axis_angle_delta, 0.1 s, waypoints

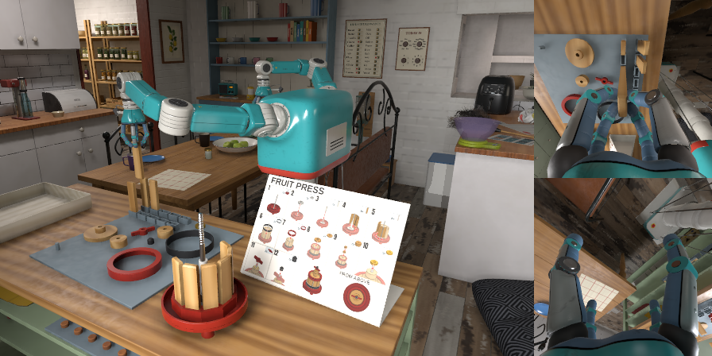R 393 -282 319, 0 0 -100, 0 100 0, 126, tips 0 -73 123, 72 0 123, 0 72 123, -72 0 123. L 429 505 302, 0 0 -100, 70 -71 0, 14, tips 0 13 123, 15 0 123, 0 -14 123, -14 0 122. Base. Camera -714 1429 632, 51 -80 -31, -84 -54 0

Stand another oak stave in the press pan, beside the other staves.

right position: 0.0 0.0 0.0
left position: 0.0 0.0 0.0; rotation: -0.44 -0.55 0.71 0.7; gripper: 0.0; thumb: 0.0 -1.7 -1.0; index: -2.3 0.1 -1.3; middle: 0.1 2.2 -1.3; ring: 2.0 0.1 -1.2
base: 0.1 -0.1 1.2
